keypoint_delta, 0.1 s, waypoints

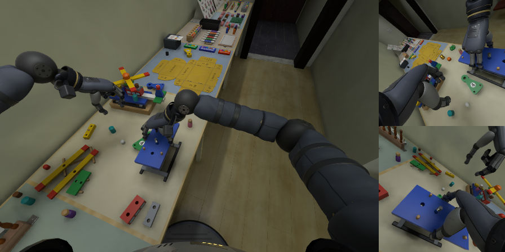R -118 496 325, -3 99 -11, -96 0 30, 91, tips 15 -7 124, 23 99 125, 7 100 125, -10 43 56, -22 42 51. L -280 398 404, 0 100 1, -72 0 -69, 46, tips 15 -17 124, 24 -77 125, 6 -77 125, -10 -41 66, -22 -39 59. Base. Head 0 52. Camera 621, 0 78 62, 100 0 0

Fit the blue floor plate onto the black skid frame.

R500513500485499504514499495t501524502i499483502m500491500r500500500l501499500 L500500500498500496504500502i500500500m500499501r500500500l500500500 B500500500 E500499
